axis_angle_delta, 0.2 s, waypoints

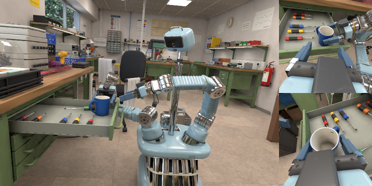R 295 -484 67, 87 -13 -47, -15 -99 0, 94. L 329 -362 118, -25 -88 -41, -96 28 0, 90. Camera 1245 -346 344, -97 6 -22, 4 100 8

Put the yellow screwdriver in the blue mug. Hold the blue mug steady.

right position: -1.6 0.3 0.9
left position: 0.0 0.0 0.0
